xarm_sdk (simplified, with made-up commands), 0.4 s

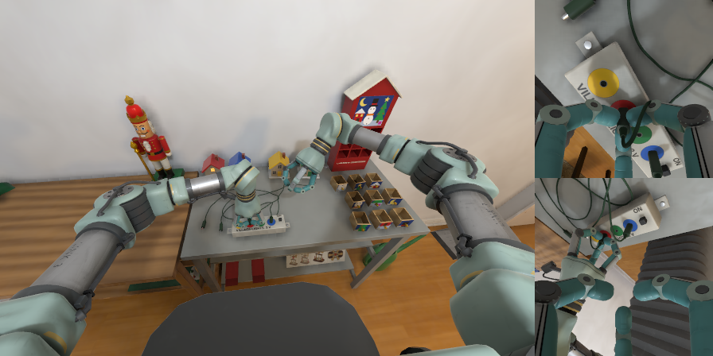R 514 -133 192, -33 58 -75, -88 -48 1, 24, tips 0 -20 133, 17 10 133, -18 10 133. L 498 10 45, -1 -1 -100, 100 0 -1, 8, tips 0 12 132, 11 -7 132, -10 -6 131. Base. Camera 106 -10 640, 72 -8 -69, -11 -99 0
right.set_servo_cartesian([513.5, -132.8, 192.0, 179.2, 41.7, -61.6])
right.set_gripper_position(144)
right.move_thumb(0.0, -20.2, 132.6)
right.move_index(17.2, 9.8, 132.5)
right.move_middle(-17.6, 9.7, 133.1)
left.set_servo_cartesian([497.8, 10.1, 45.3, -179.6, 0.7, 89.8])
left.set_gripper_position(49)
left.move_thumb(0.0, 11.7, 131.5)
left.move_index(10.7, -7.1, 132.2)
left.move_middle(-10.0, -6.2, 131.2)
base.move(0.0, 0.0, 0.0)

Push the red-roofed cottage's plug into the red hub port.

right.set_servo_cartesian([515.6, -133.6, 191.3, 179.2, 41.8, -61.7])
right.set_gripper_position(145)
right.move_thumb(0.0, -19.4, 132.7)
right.move_index(16.6, 9.6, 132.5)
right.move_middle(-17.9, 9.8, 133.1)
left.set_servo_cartesian([497.4, 9.6, 43.0, -179.3, 0.6, 89.2])
left.set_gripper_position(430)
left.move_thumb(0.0, 45.9, 147.1)
left.move_index(40.3, -23.1, 147.0)
left.move_middle(-40.3, -23.3, 147.3)
base.move(0.2, 0.0, 0.0)
